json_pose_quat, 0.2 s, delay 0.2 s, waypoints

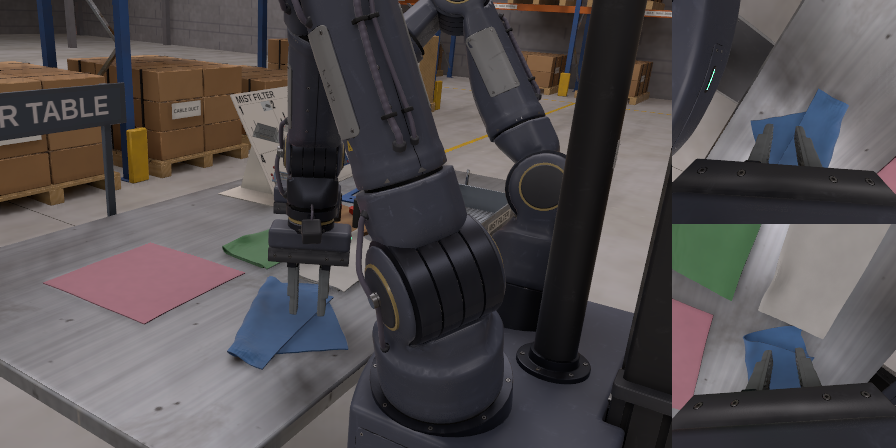R 431 -107 77, -1 0 -100, -86 -50 0, 30. L 303 67 79, 0 0 -100, 87 50 0, 28. Base. Camera -159 743 491, 50 -80 -33, -84 -54 5
{"right": {"position": [0.431, -0.107, 0.077], "rotation": [0.000, 0.867, -0.499, -0.003], "gripper": 0.030}, "left": {"position": [0.303, 0.067, 0.079], "rotation": [0.001, -0.501, -0.865, -0.002], "gripper": 0.028}, "base": [0.000, 0.000, 0.000]}

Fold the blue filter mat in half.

{"right": {"position": [0.430, -0.109, 0.076], "rotation": [-0.001, 0.845, -0.534, -0.001]}, "left": {"position": [0.299, 0.057, 0.076], "rotation": [0.001, -0.477, -0.879, 0.002], "gripper": 0.031}}
